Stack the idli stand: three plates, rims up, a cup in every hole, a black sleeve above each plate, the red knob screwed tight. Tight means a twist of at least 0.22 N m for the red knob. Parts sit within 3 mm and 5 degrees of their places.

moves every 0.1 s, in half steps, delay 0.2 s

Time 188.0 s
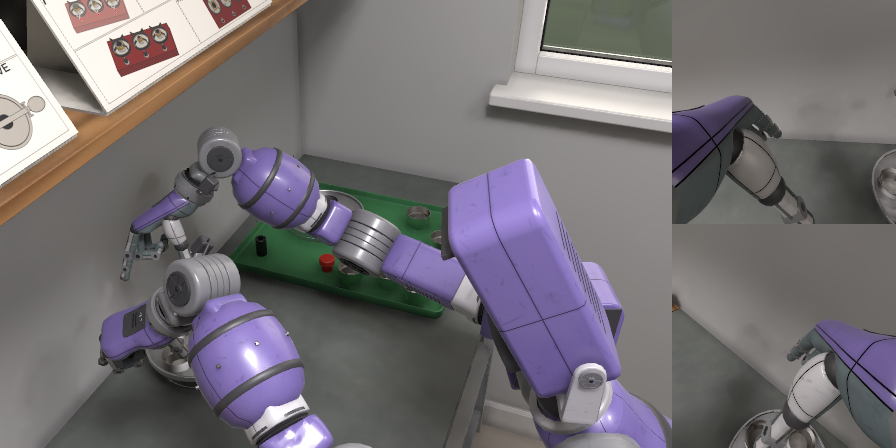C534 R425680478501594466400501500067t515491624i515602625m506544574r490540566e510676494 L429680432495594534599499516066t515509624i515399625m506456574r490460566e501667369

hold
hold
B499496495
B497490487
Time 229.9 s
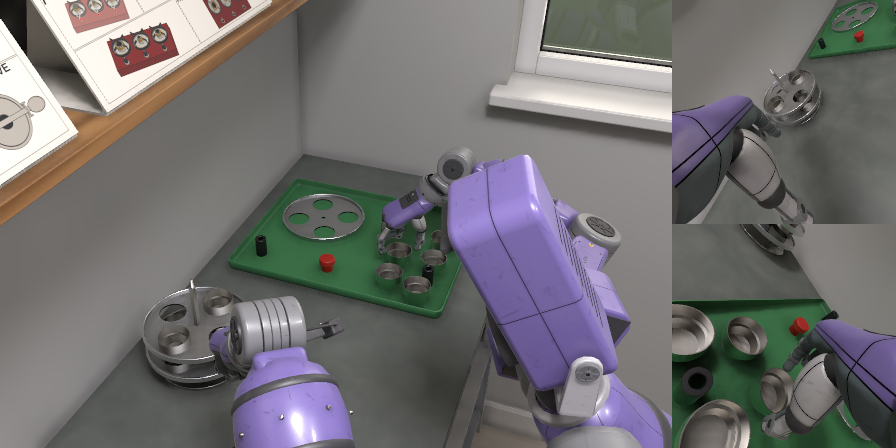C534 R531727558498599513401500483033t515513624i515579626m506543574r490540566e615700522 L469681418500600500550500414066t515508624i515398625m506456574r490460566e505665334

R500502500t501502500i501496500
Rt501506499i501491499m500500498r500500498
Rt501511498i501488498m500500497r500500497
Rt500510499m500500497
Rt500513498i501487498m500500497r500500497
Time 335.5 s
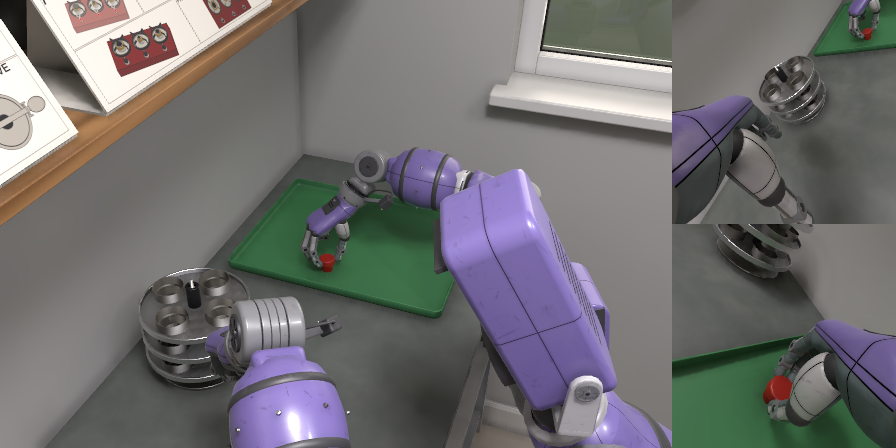C534 R493729553500600499404500471026t515526624i524567626m506568625r490540563e579682527 L468681418500600500554500416065t515508624i515400626m506456574r490460566e503663333

R490428490500498500500r500500497
R479412476i499494498r500500497
R459424452501496498500t501511497
R441446436501494498500t501512497r500501498
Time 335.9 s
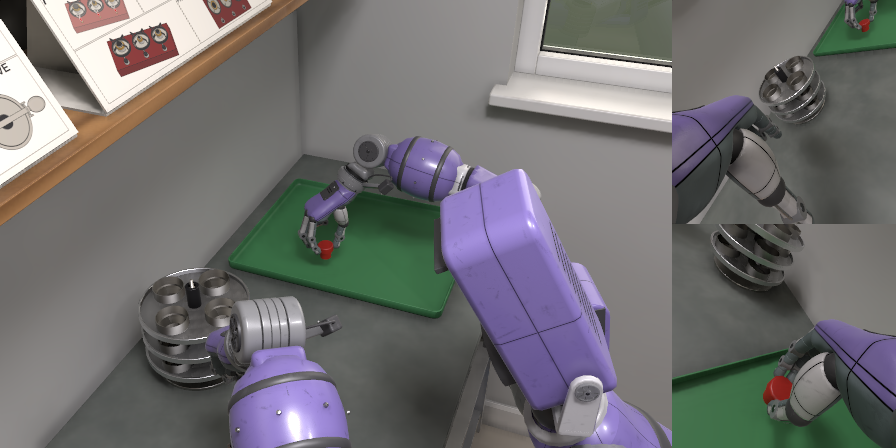C534 R491715551500600499405499470026t515526624i524566626m506567625r490540559e576681527 L468681418500600500554500416065t515508624i515400626m506456574r490460566e503663333

R431454426500494500500r500501498
R431458423500494500500m500495498
R431458423500494500500t501512497i499493498r499501499
R429456422499494502500m500494498
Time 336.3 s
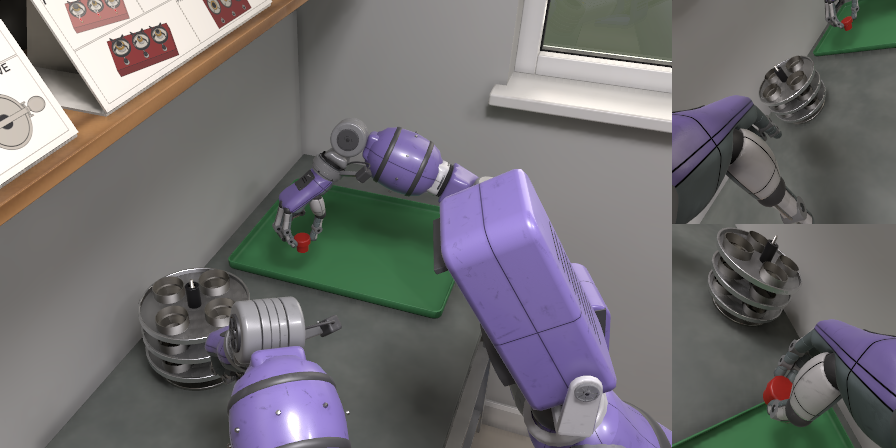C534 R478704536500600500406500466026t515526624i524567625m506568625r490541557e565682527 L468681418500600500554500416065t515508624i515400626m506456574r490460566e503663333

R429456422499494502500
R432458424500494500500t501513497r500501499e419492480
R431458423500494500500t501514497e419486474
R429458422500494500500e416484467
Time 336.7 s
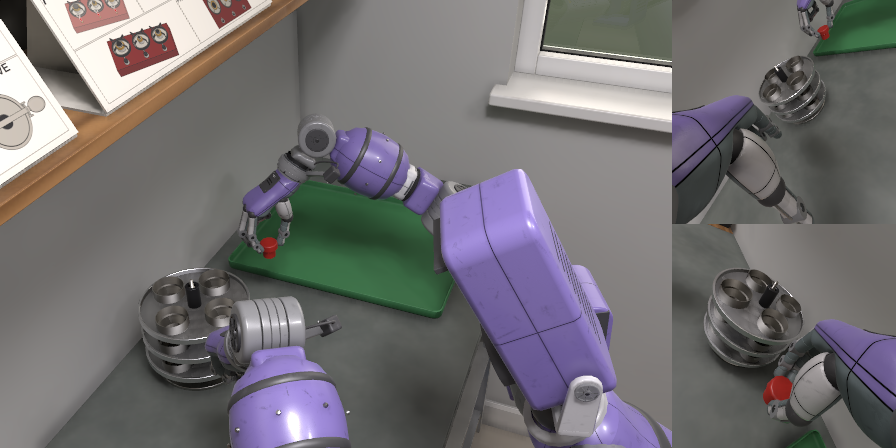C534 R463695519500600500408500462026t515526624i524566625m506567625r489542556e547682523 L468681418500600500554500416065t515508624i515400626m506456574r490460566e503663333

R431458423500494500500e417480460
R430456425502494501500e420472453 Le501498498
R433458427500494503500
R437462431499494502500
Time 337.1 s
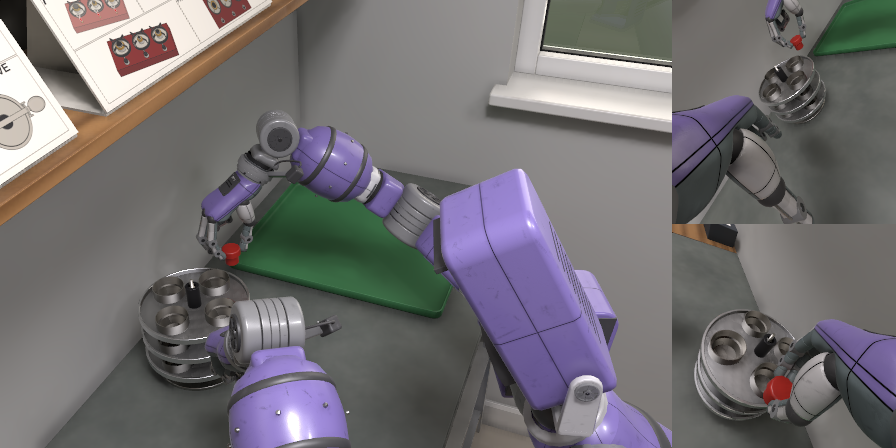C534 R448685502500600500409500458026t515526624i524566625m506567625r490543556e529677514 L468681418500600500554500416065t515508624i515400626m506456574r490460566e503663333

R449470442500496500500
R465480460502496501500
R484490482
hold
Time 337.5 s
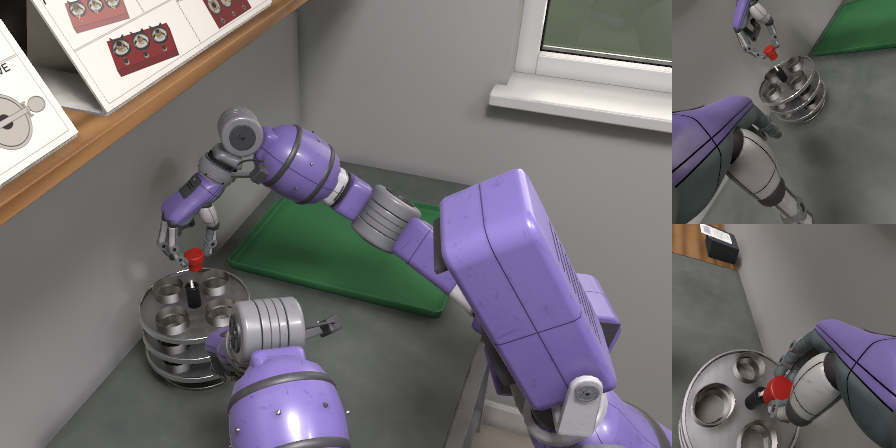C534 R437679489500600500411500454026t515526624i524566625m506567625r490543556e518672504 L468681418500600500554500416065t515508624i515400626m506456574r490460566e503663333

hold
hold
hold
R500504500
R500508500
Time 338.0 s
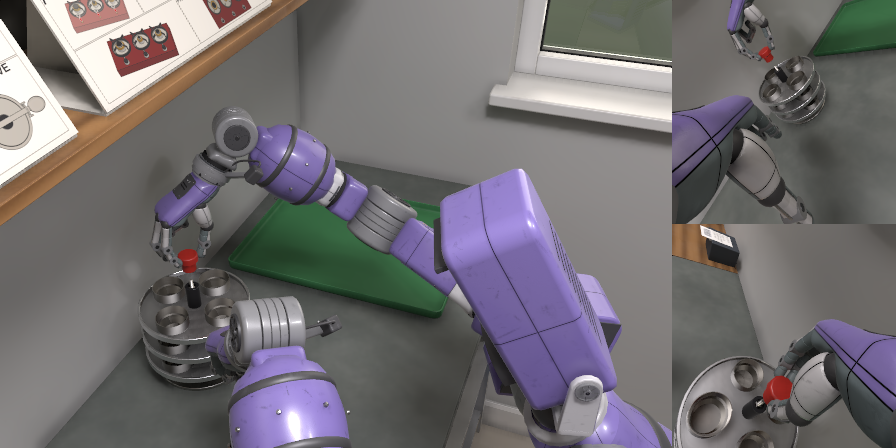C534 R436678489500600500411500454026t515526624i524566625m506567625r490543556e517671503 L468681418500600500554500416065t515508624i515400626m506456574r490460566e503663333

R500510500
R500510500
R500510500
R502512501
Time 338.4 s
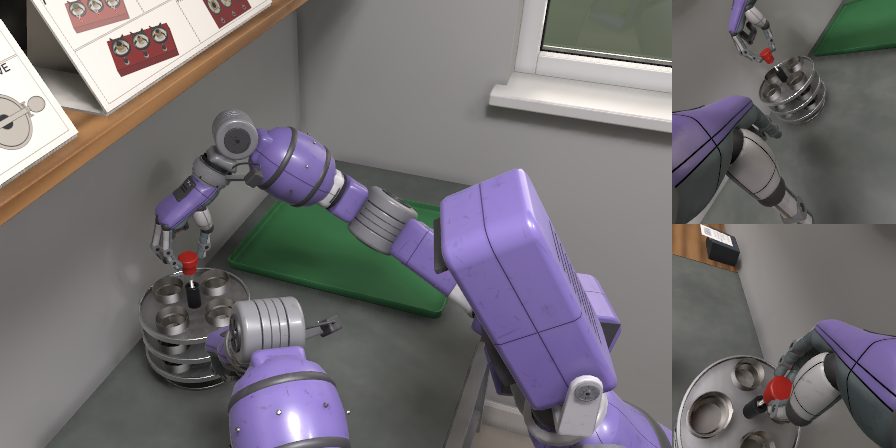C534 R436680489499600500411499454026t515526624i524566625m506567625r490543556e518673504 L468681418500600500554500416065t515508624i515400626m506456574r490460566e503663333

R502512501
R500510500
R500510497
R500510500
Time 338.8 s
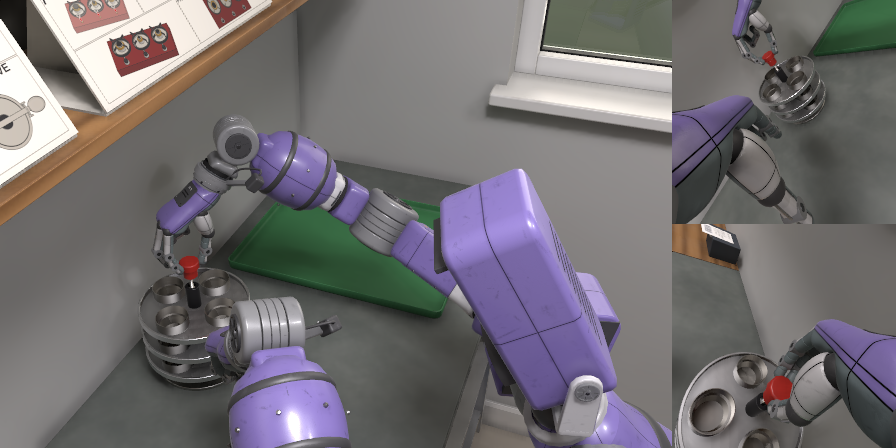C534 R436682489500600500411500454026t515526624i524566625m506567625r490543556e518674505 L468681418500600500554500416065t515508624i515400626m506456574r490460566e503663333

R500510500
R500510500
R500510500
R500510500
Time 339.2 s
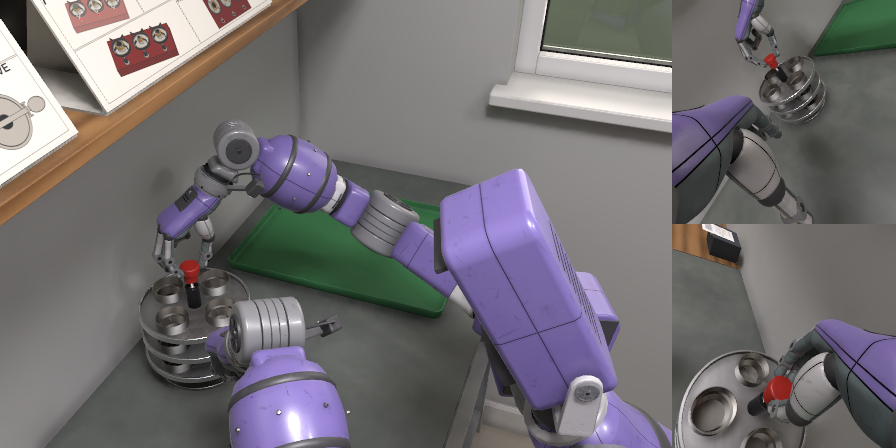C534 R436685489500600500411500454026t515526624i524566625m506567625r490543556e519676506 L468681418500600500554500416065t515508624i515400626m506456574r490460566e503663333

R500510500t502514496
R500510500
hold
hold
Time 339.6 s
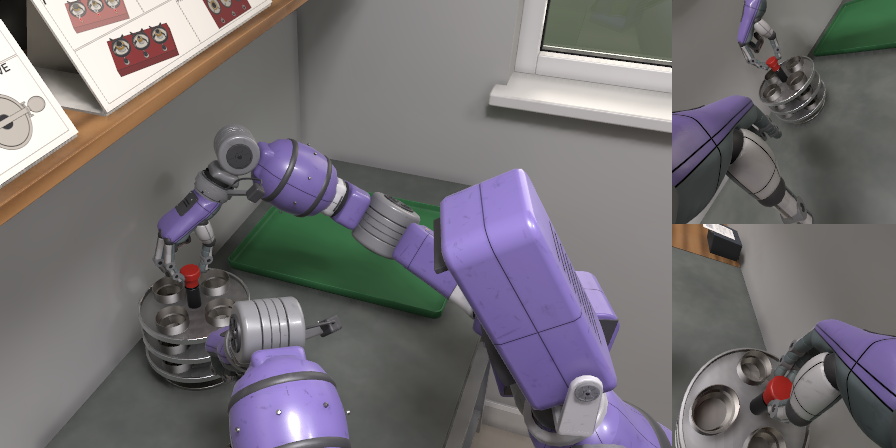C534 R436686489499600500411499454026t515526624i524567625m506568625r490543556e519677507 L468681418500600500554500416065t515508624i515400626m506456574r490460566e503663333

hold
R500500500500500500500
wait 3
R500504500500516497500
R500506500500536497500
R502506501501564498500
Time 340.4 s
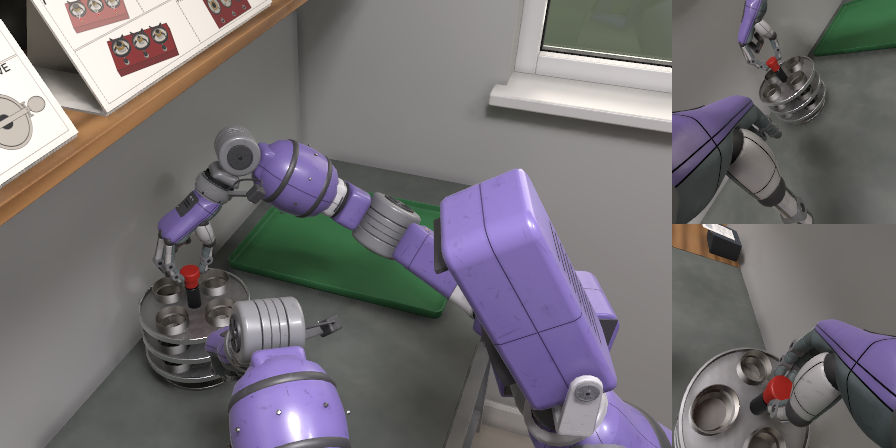C534 R436686489499600500411499455026t515526624i524567625m506568625r490543556e520677507 L468681418500600500554500416065t515508624i515400626m506456574r490460566e503663333

R502506501501588498500
R502504501500600500500
R502504501500602500500
R502506501500602500500e471480469
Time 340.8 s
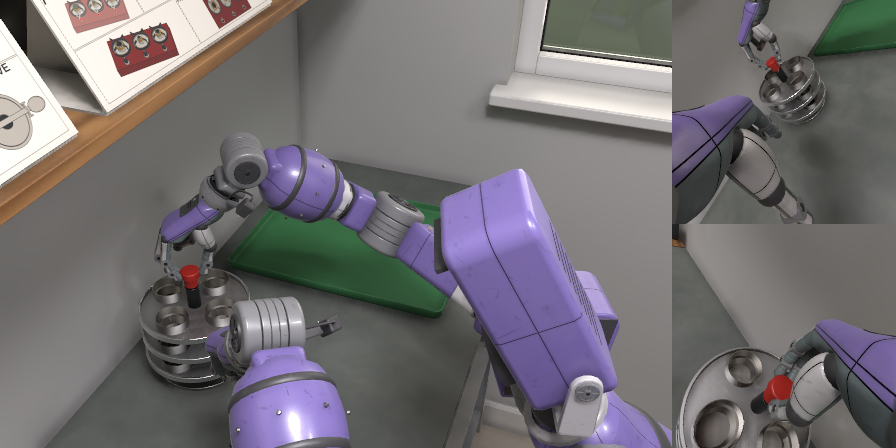C534 R436687489500600500400500505026t515527624i524567625m506568625r490543556e521677508 L468681418500600500554500416065t515508624i515400626m506456574r490460566e503663333

R502504501501602498500
R502504501501604498500
R500506500501604498500e451466433
R501506498500598497500e466436433
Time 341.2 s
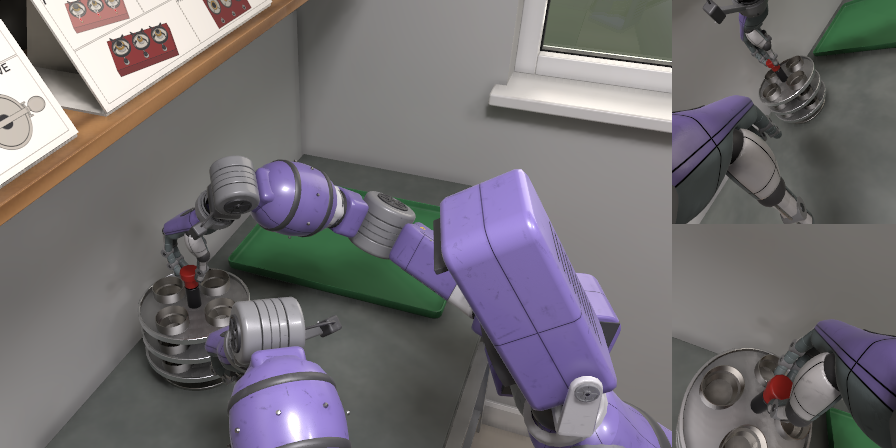C534 R436687489499600500429500571026t516527624i524567625m506568625r490543556e513673499 L468681418500600500554500416065t515508624i515400626m506456574r490460566e503663333

R503506500501590498500t502512497e474420429
R503506502501576498500t501505499i499496499m500496499e480430428
R503504502501556498500t499500500i500499500m500500501e482456438
R503502502500524500500t499499500i500501500m500501500
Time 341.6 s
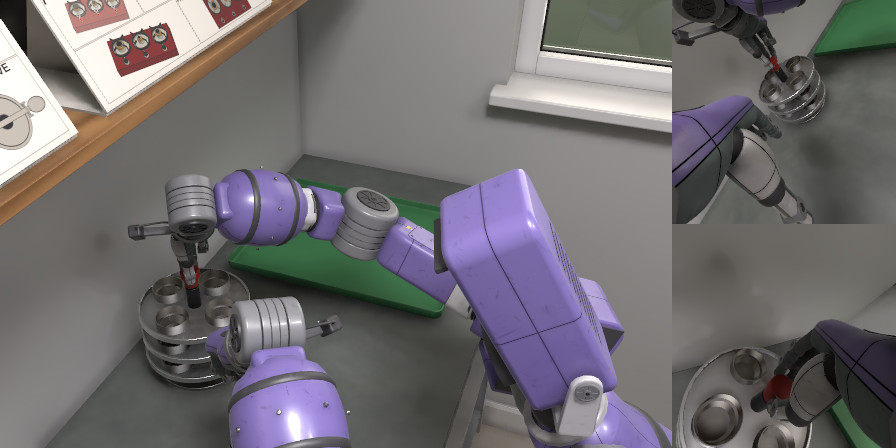C534 R436687488500600500490500599026t516527624i524568625m506568625r490543556e507659484 L468681418500600500554500416065t515508624i515400626m506456574r490460566e503663333

R503500502500490500500t499499500i500502500m500502500
R503500502500450500500t499498500i500502500m500503500e534490554
R500498503500416500500t499497500i500503500m500504500
R502498501498396499500i500503500
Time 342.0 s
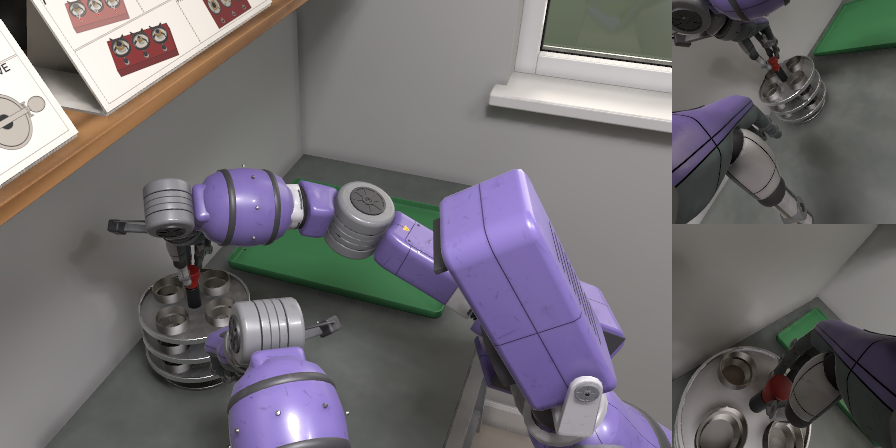C534 R436687489500600500497500600030t516524624i524569625m506569625r490543556e509656486 L468681418500600500554500416065t515508624i515400626m506456574r490460566e503663333

R500498500498388499500t500498500
R500500500499388502500t500498500i500502500r500498504
R500500500499388502500m500501500r500499505
R500500500499388502500r500500507
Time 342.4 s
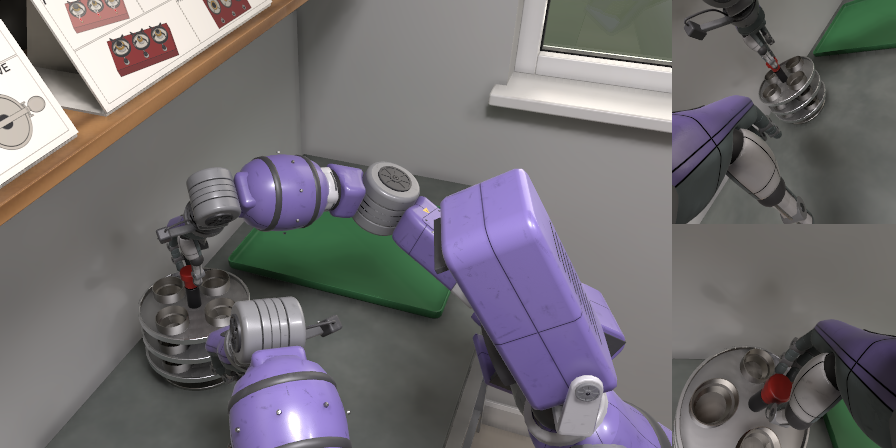C534 R437687489501600500429500571036t515522624i524572625m506573625r490543556e522660504 L468681418500600500554500416065t515508624i515400626m506456574r490460566e503663333

R499498502499386502500t500500501r500499507
R499498502500390500500t500505500i499495500m500496500
R499498502500388500500
R499500502497408500500t500506499m500496500
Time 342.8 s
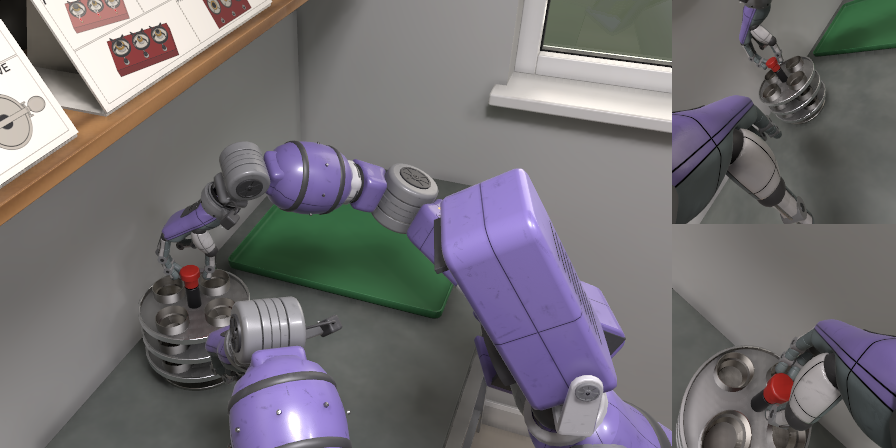C534 R437687489500600500400501496038t515520625i524573625m506574625r490541564e526667510 L468681418500600500554500416065t515508624i515400626m506456574r490460566e503663333

R500500500499436502500t500501500i500499500m500501500
R500500500499474502500t500504499i500498499m500499499
R500500500500510500500t500509498i500496499m500496499r500500497e509492505
R500500500500550500500t501513497i499494499m500494499
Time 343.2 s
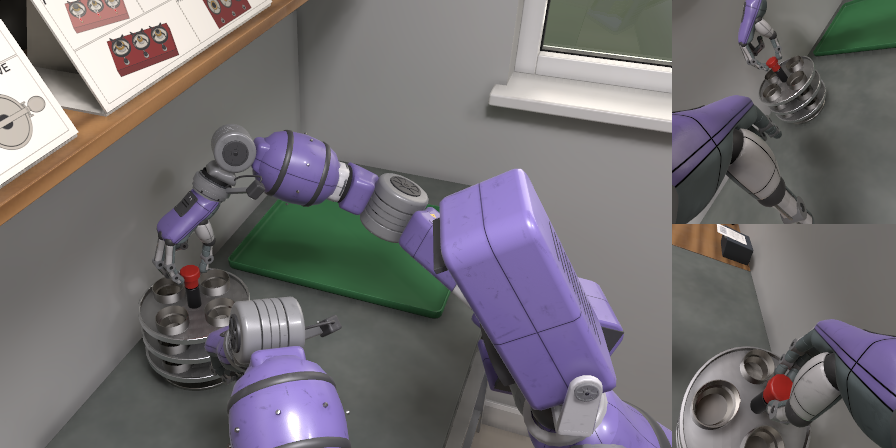C534 R436687489500600500418500442030t515525624i523570625m506571625r490540566e522668507 L468681418500600500554500416065t515508624i515400626m506456574r490460566e503663333

R502500501500582500500t501509498i499496499m500496499
R500500500500600500500i499496499m500496499r500500497
R500500500500606500500t501509498i499494499m500495498
R499500502500608500500t501510498m499494499r500500497
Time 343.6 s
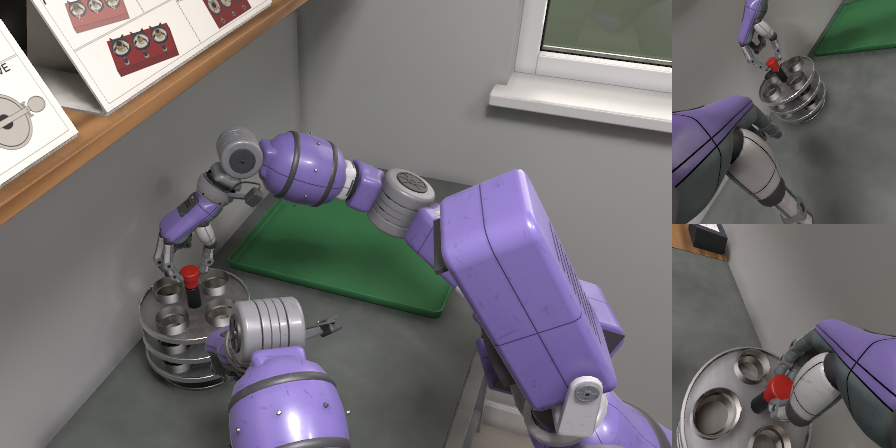C534 R437687489500600500402500480027t515528624i524569625m507570625r490540563e527666510 L468681418500600500554500416065t515508624i515400626m506456574r490460566e503663333

R499500502500608500500t501511497m499493498r500501497e469470465
R499500502500606500500t501512497i499492498
R500500503500606500500r500501497e450470441
R500500503500608500500t500511498i499494499m500495499r500501498
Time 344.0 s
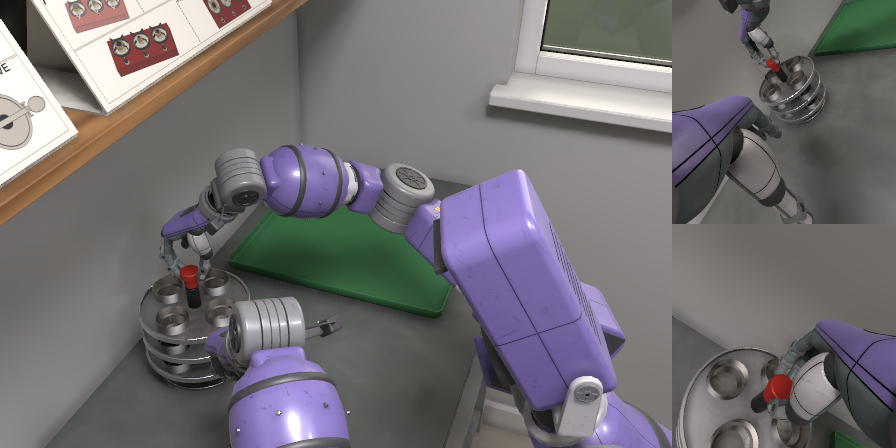C534 R436687489500600500416500555026t516527624i524568625m506569625r490541559e521661504 L468681418500600500554500416065t515508624i515400626m506456574r490460566e503663333

R500500503500606500500t500508498i499496499m500497499
R502500501501588498500t500504499i500498500m500499500e446490420
R504500501501562498500t500501500i500501500m500501500r500499501
R504500501503524500500t500500499i500502500m500502500
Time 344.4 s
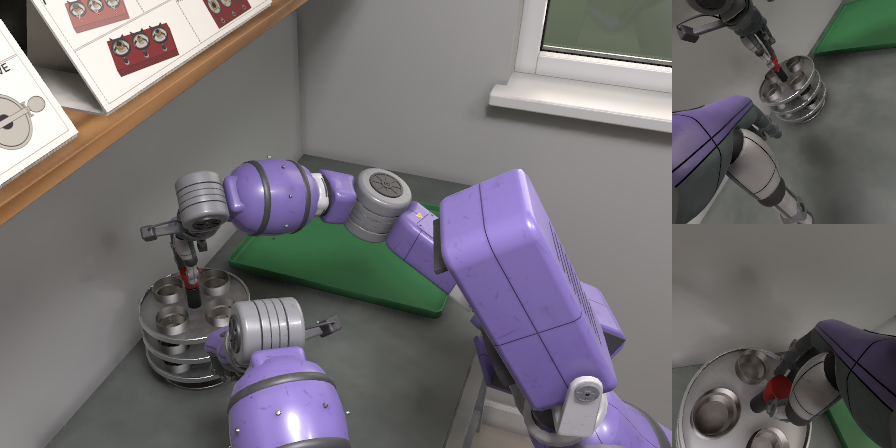C534 R436687489499600499479501598026t516526624i524567625m506568625r490542556e510657488 L468681418500600500554500416065t515508624i515400626m506456574r490460566e503663333

R502502501502486501500t500499500i500502500m500503500
R499502502500450500500t500499500i500502500m500503500
R499500502498418499500t500498500i500503500m500504500e552502574
R500500500498398499500t500498500m500502500
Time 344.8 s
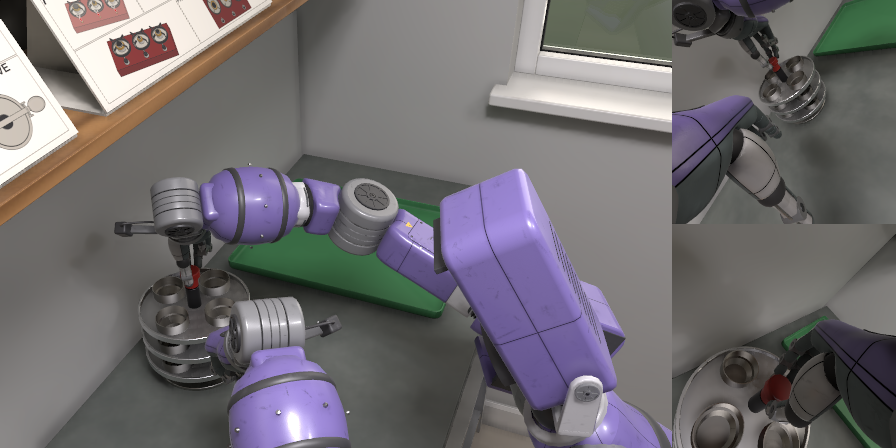C534 R437687489499600500487499599031t516524624i524570625m506570625r490541557e510658489 L468681418500600500554500416065t515508624i515400626m506456574r490460566e503663333

R503498500499392502500
R501500498499392502500t499498500r500500502
R500500497500394500500i500501500m500501500r500499505e549524551
R498500499500392500500r500499506
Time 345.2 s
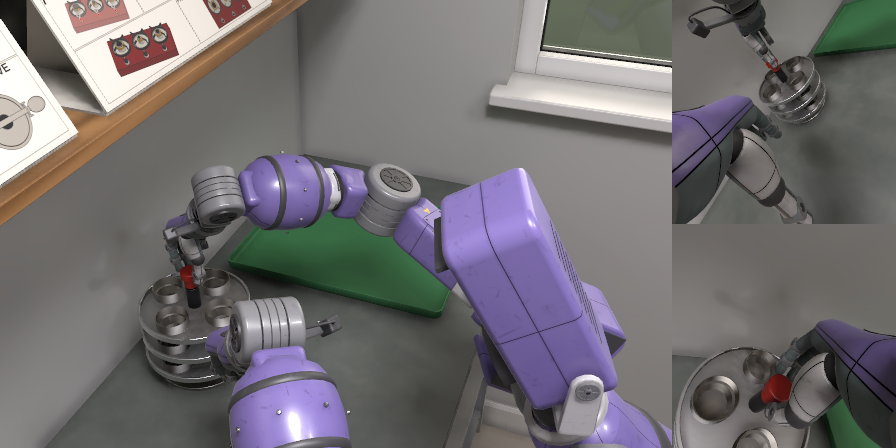C534 R437687489500600500425500566036t516522624i524572625m506573625r490541557e522662505 L468681418500600500554501416065t515508624i515400626m506456574r490460566e503663333

R500498500497392500500t499501500i500499500r500499507
R500498500497394500500t499505500i500495500m500496500
R500498500499394502500
R498500499499412502500t500504500i500495500e472504481
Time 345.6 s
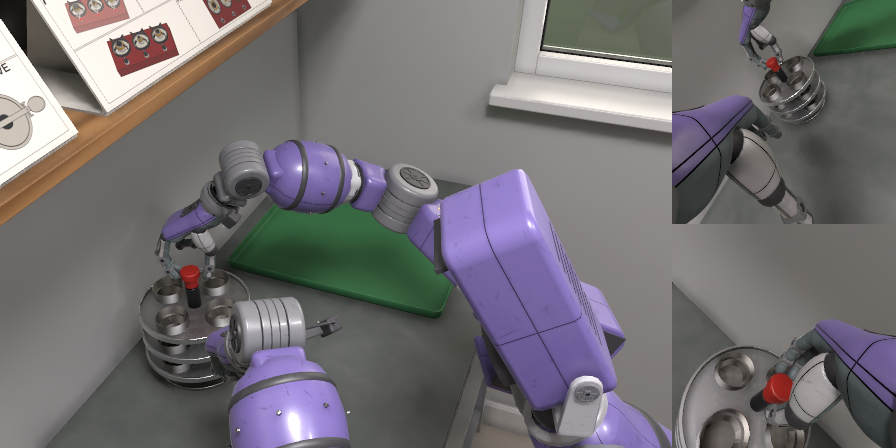C534 R437687489501600500400501494037t515521624i524573625m506574625r490540565e526667510 L468681418500600500554500416065t515508624i515400626m506456574r490460566e503663333

R498500499499440502500t500499500i499499500m500501500
R500498500499466502500t500503499i499498499m500499500r500501499
R502500501500486500500t501509498i499496499m500497499r500500497
R500500500500496500500t501512498i499493499m500494499
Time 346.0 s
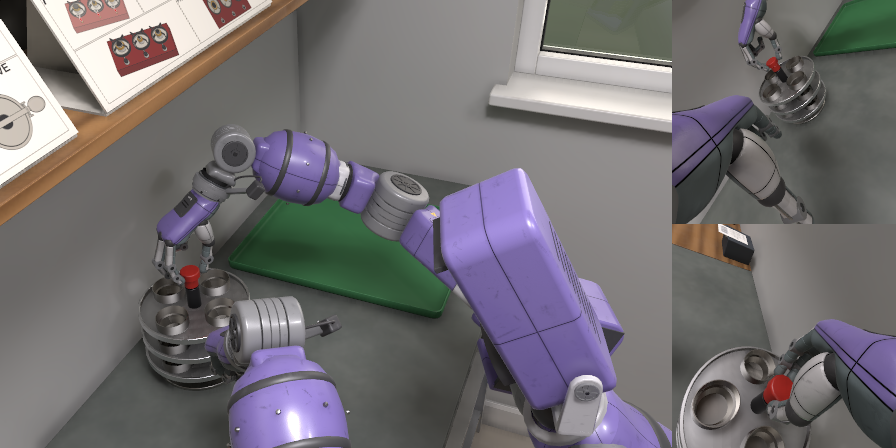C534 R436687489500600500419500442030t515525624i524569626m506571625r490540566e521667506 L468681418500600500554500416065t515508624i515400626m506456574r490460566e503663333

R500500500t500508498i500494499m500496499r500500497
Rr500500497
R500500500500510500500t500508498
R500500500500526500500i499495499r500500497
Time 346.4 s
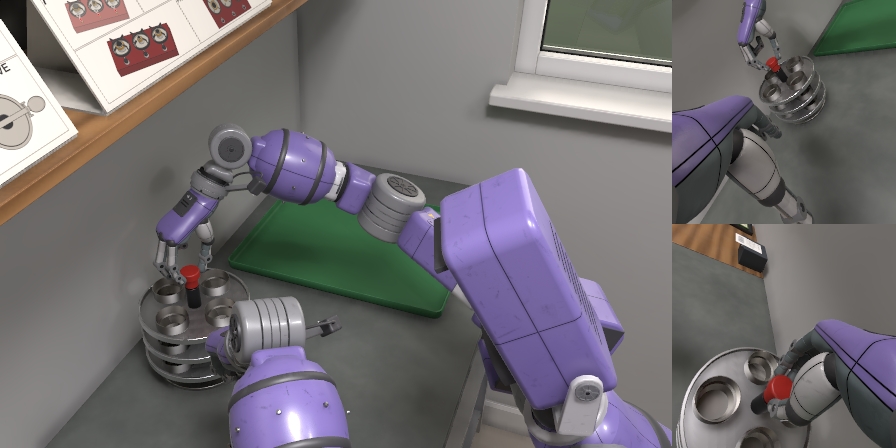C534 R437687489500600499421500439026t515527624i524568625m506569625r490540563e521667506 L468681418500600500554500416065t515508624i515400626m506456574r490460566e503663333

R500500500500552500500r500501497
R500500503501582498500e534488522
R500500503500600500500t502508498r500501497
R502500501500606500500t502510498m500496499
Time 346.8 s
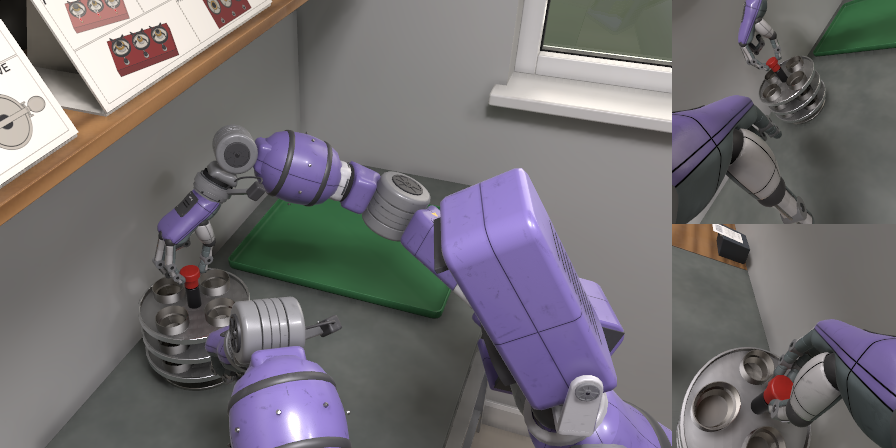C534 R437687489500600500407500463026t514527624i524568625m506569625r490541559e526666510 L468681418500600500554500416065t515508624i515400626m506456574r490460566e503663333

R500500503500606500500t502511497i499493498m500495498r500501498
R499500502500606500500t501512497i499492498m500494498r500501499
R499500502500606500500r500502499e459468452
R500500503500606500500
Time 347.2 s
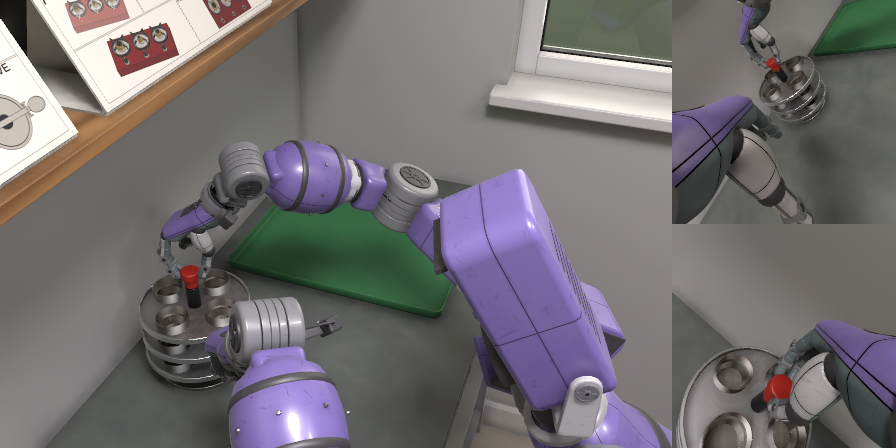C534 R436687489500600500408500538026t516528624i524568625m506569625r490542556e524662507 L468681418500600500554500416065t515508624i515400626m506456574r490460566e503663333

R500500503502604501500
R500500503500606500500t500512497m500496499e439484416
R502500501500590500500t500506499i499497500m500498500
R502500501501560498500t500501500i500501500m500501500
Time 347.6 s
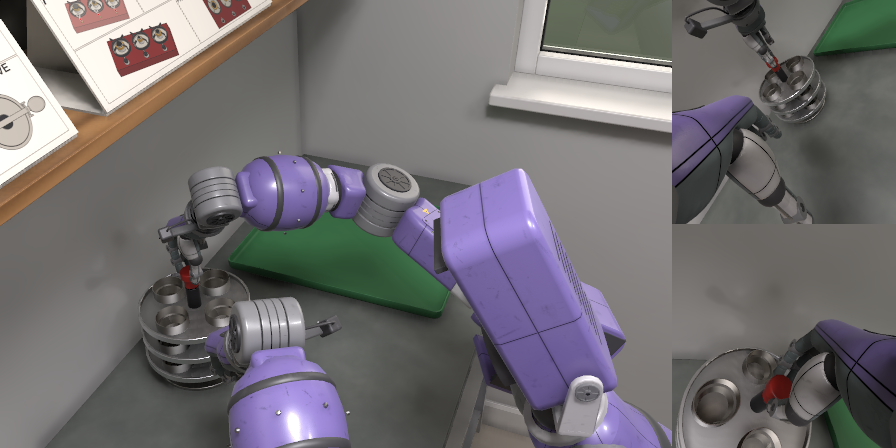C534 R436687489499600500461500592026t516527624i524567625m506568624r490543556e512657492 L468681418500600500554500416065t515508624i515400626m506456574r490460566e503663333

R503500502501524498500t500499500i500502500m500502500
R502502501500488500500i500502500m500502500
R502502501500450500500t500499500i500503500m500503500e530498549
R500502500498418499500t499498500i500504500m500504500
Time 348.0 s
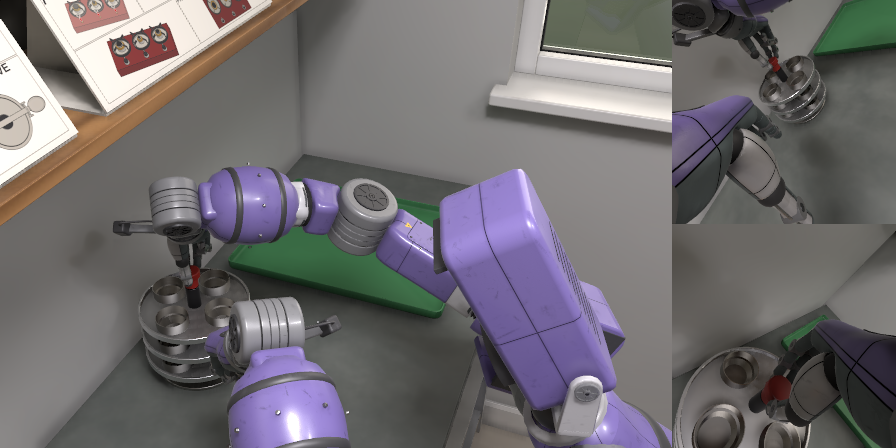C534 R437686489500600501495499600030t517524624i524569625m506569624r490543556e509657486 L468681418500600500554500416065t515508624i515400626m506456574r490460566e503663333

R500502500498400499500m500502500
R500500500499394502500e562520579
R501498498499394502500t500498500i500501500r500499503
R500498497497394500500t499498500m500501501r500497506
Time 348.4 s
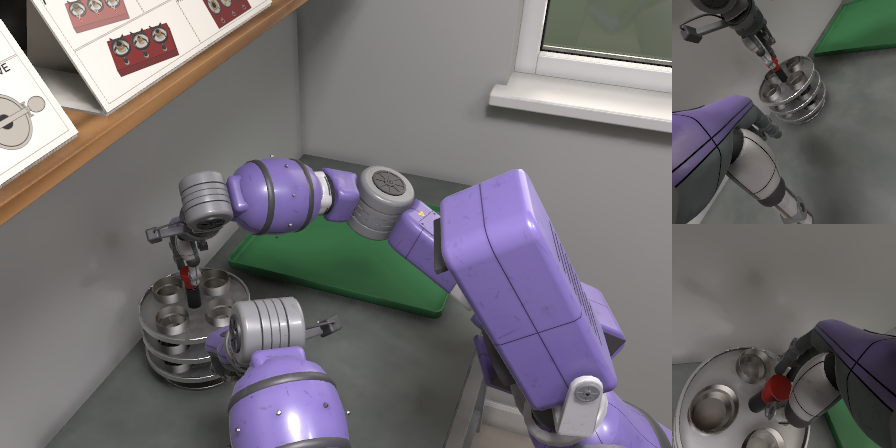C534 R437687489500600501439500579035t516523624i524573625m506572625r490543556e520659502 L468681418500600500554500416065t515508624i515400626m506456574r490460566e503663333

R498500499498392499500r500497507e536528538
R500500500499392502500t499501500i499499500r500498508
R500498500499392502500t499505500i499494500m500495500
R500498500499392502500
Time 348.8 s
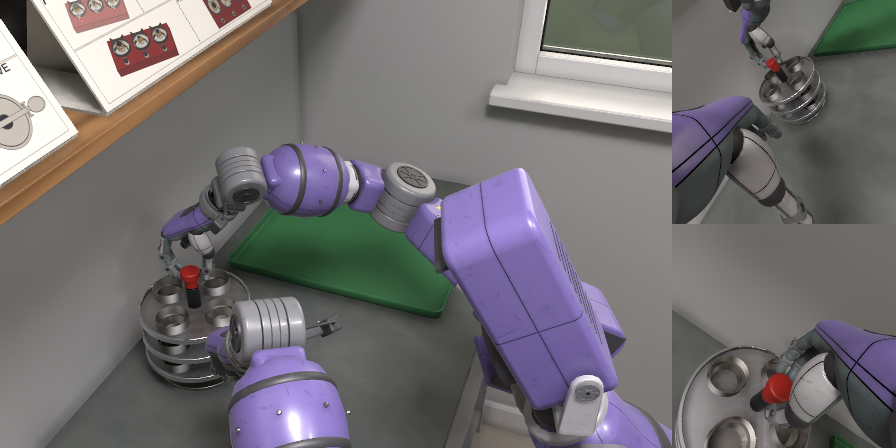C534 R437687489501600501401501514037t515521624i524573625m506573625r490540562e527665510 L468681418500600500554500416065t515508624i515400626m506456574r490460566e503663333

R498498499498410503500t500505500i500499500m500495500
R500500497498438503500t500502499i500498499m500499499e476498481
R501500498499476502500t501506499i500496499m500498499r500500498
R501498498500512500500t501511497i499494499m500495498r500500497
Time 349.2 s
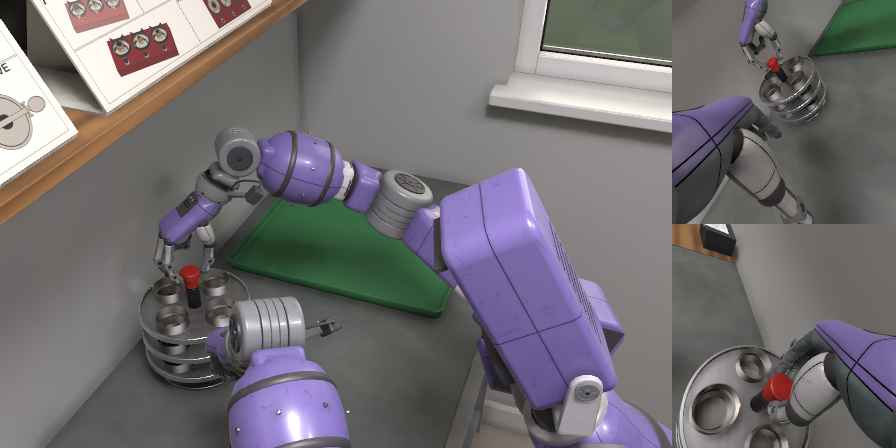C534 R436687489500600500417499444029t515526624i524570625m506569626r490540566e523667507 L468681418500600500554500416065t515508624i515400626m506456574r490460566e503663333

R500500500501550498500t501512497i499494499m500494498
R500500500501582498500t501508498r500500497
R500500500500598500500t501509498r500500497
R500500500499606502500t501510498i499494499m500493498e508478499
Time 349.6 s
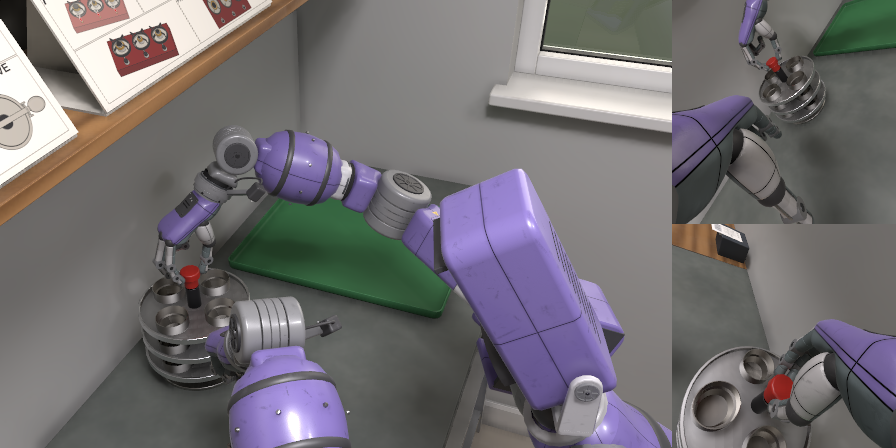C534 R437687489501600500407500463027t515527624i524568625m506569625r490540564e526666510 L468681418500600500554500416065t515508624i515400626m506456574r490460566e503663333

R502498501499608502500t501512497i499493498r500500497
R500498503500606500500
R499500502500606500500i499492498m500492498r500501497e457468451
R500500503500606500500t500510498i499494499m500494499r500501497
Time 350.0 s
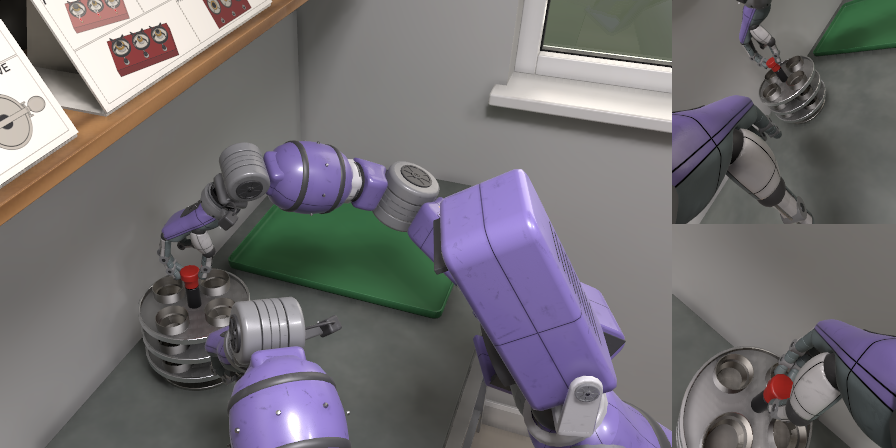C534 R437687489500600500408500538026t515528624i524569625m506569625r490540560e524662507 L468681418500600500554500416065t515508624i515400626m506456574r490460566e503663333

R502498501500606500500t500509498i499495499m500495499
R502500501501606498500t500508498i499496499m500496499r500501499
R502500501501588498500t500504499i500498499m500498499e446488420
R503500500500560500500t500501500i500501500m500501500r500500501
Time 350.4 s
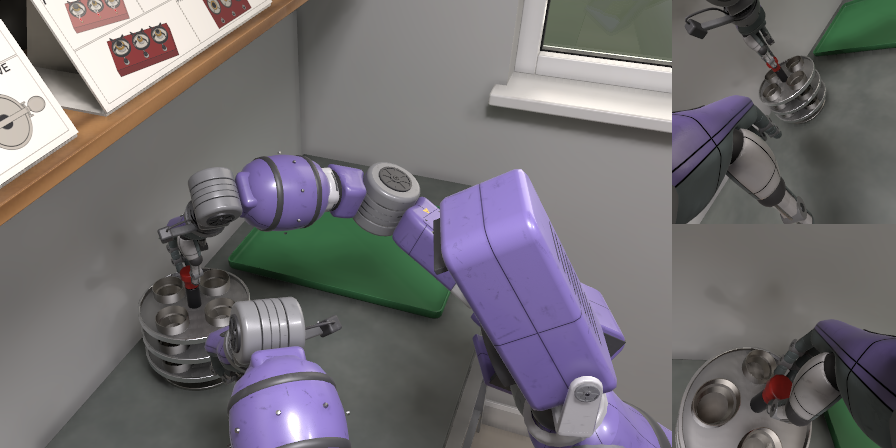C534 R436687489500600499461500592027t516526624i524568625m507568625r490541557e512657492 L468681418500600500554500416065t515508624i515400626m506456574r490460566e503663333

R503500500502524501500t500500499m500502500
R502500501500488500500t500499500i500502500m500503500
R500500503500450500500t500499500i500502500m500503500
R499500502500416500500t500497500i500504500m500504500
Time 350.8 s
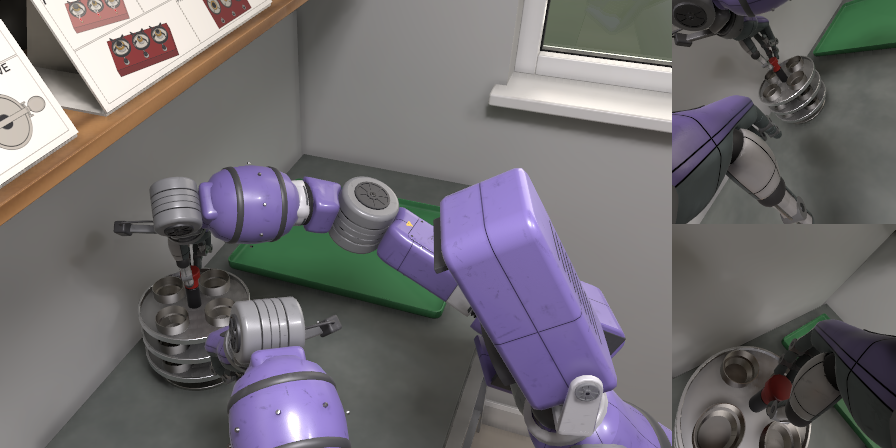C534 R437687489500600500495500600030t516524624i524569625m507569625r490541558e509656486 L468681418500600500554500416065t515508624i515400626m506456574r490460566e503663333

R500500500500400500500t500497500i500503500e561510581
R501500498500394500500
R501498498500394500500t500498500r500499504
R500500500497392500500i500501500r500499506
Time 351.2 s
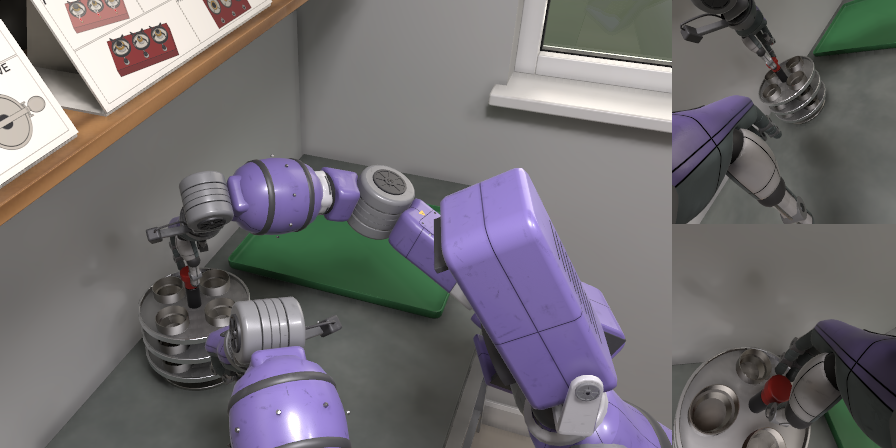C534 R437687489500600500439500580036t515521624i524573625m507573625r490541558e520659501 L468681418500600500554500416065t515508624i515400626m506456574r490460566e503663333

R500500500497392500500r500499506e539526541
R500500500499392502500t500501500m500499500r500500505
R500498500499394502500t500505500i499496500m500495500
R499500502498396499500
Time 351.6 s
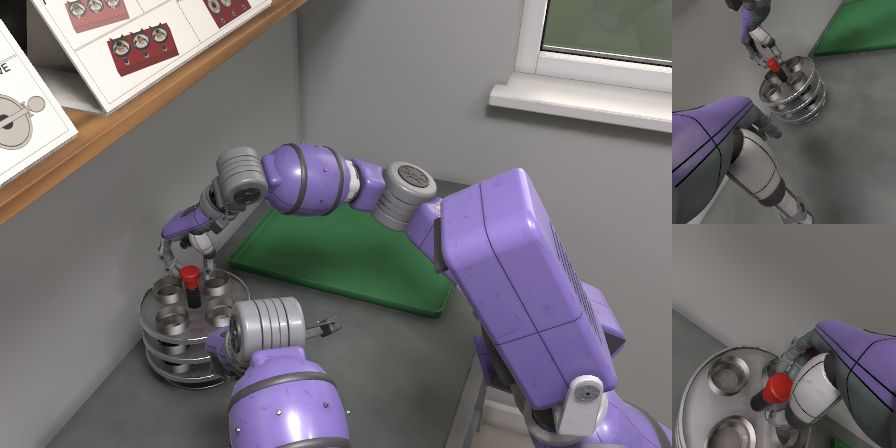C534 R437687489501600500401501513038t515520624i524574625m507574625r490540564e528664510 L468681418500600500554500416065t515508624i515400626m506456574r490460566e503663333

R497500500499412502500t500504500i500496500m500498500
R498502499499440502500t500499500i500501500
R501500498500466500500t500503499i500499500m500498499r500500499
R501500498500486500500t500510498i499496499m499494498r500500497
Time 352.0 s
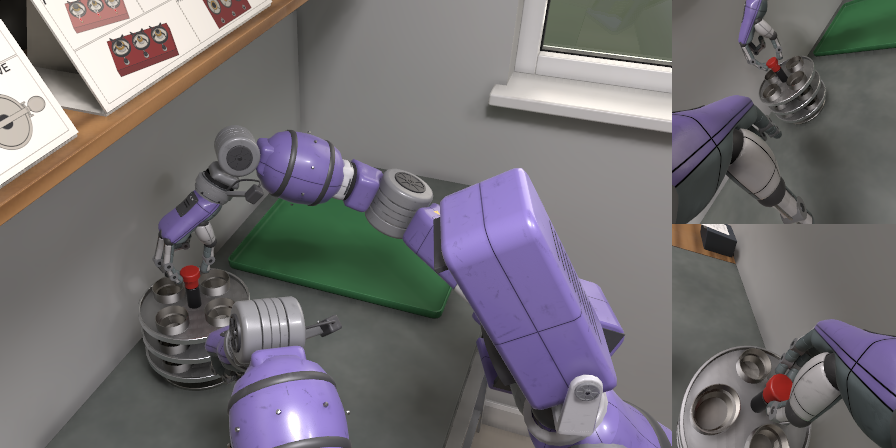C534 R436687489500600499415500447030t516525624i524570625m507570625r490540566e522667507 L468681418500600500554500416065t515508624i515400626m506456574r490460566e503663333

Rt501514497i499493499m499492498
Rt500510498i500495499m500494498r500500497
Rm500493498r500500497
R499500502500510500500
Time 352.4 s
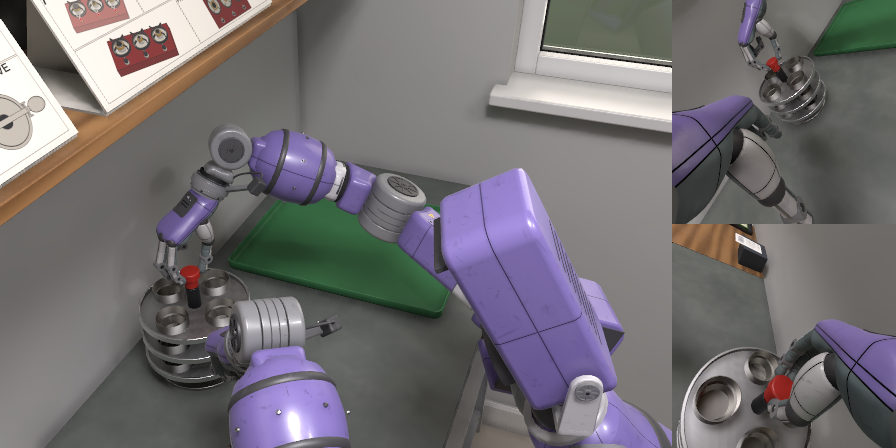C534 R437687489500600499421500439026t515527624i523568625m506569625r490540563e521667506 L468681418500600500554500416065t515508624i515400626m506456574r490460566e503663333

R500500500500526500500r500501497e517494514
R500500500502552501500r500501497
R500500503501582498500
R500500503500600500500t501510497r500501497
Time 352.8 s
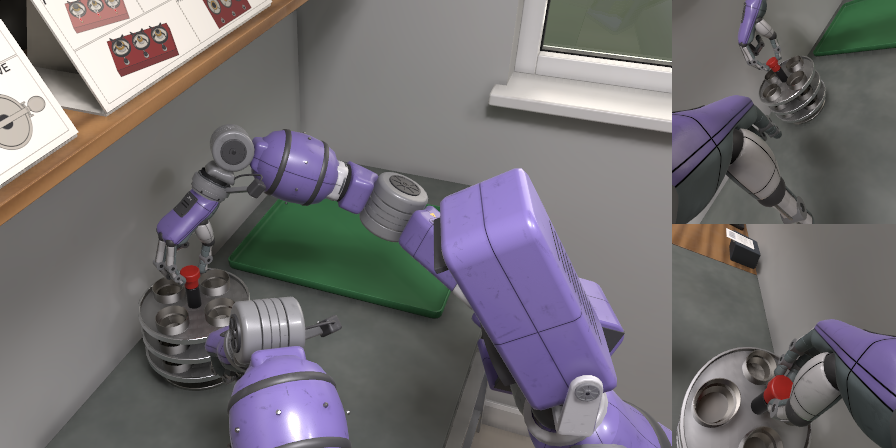C534 R437687489500600499413500450026t515527624i524568625m506569625r490541560e525666509 L468681418500600500554500416065t515508624i515400626m506456574r490460566e503663333

R499500502500604500500t501511497i499495499m500492498e510476497
R500500503500604500500t501512497r500501498e484482482
R500500503500608500500r500501499
R500500503499604502500
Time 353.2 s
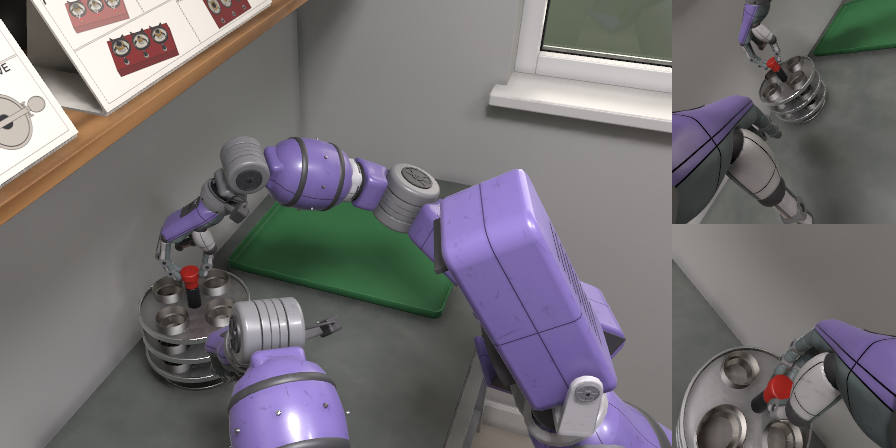C534 R437687489501600500402501520026t516528624i524568625m506569625r490542556e526663509 L468681418500600500554500416065t515508624i515400626m506456574r490460566e503663333

R500500503500604500500t499509498i499496499m500494498
R502500501501604498500t499508498e446470427
R502500501501606498500t498510497
R502500501502588501500t499505499i499498500m500498499
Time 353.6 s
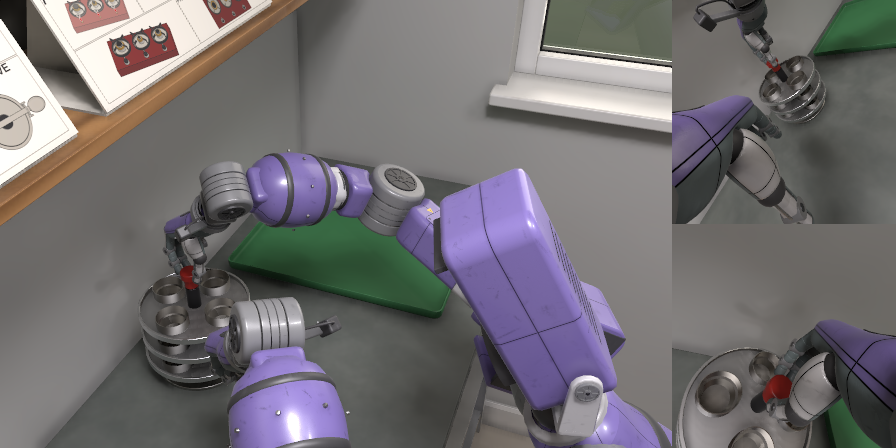C534 R436687489500600499444501583026t517527624i524568625m507568625r490543556e515658496 L468681418500600500554500416065t515508624i515400626m506456574r490460566e503663333

R502500501500564500500t500501500i500501500m500501500
R503500502500526500500t501500500m500501500
R502502501500488500500t501499500i500502500m500502500e509494512
R500502500500450500500t501499500i500503500m500503500
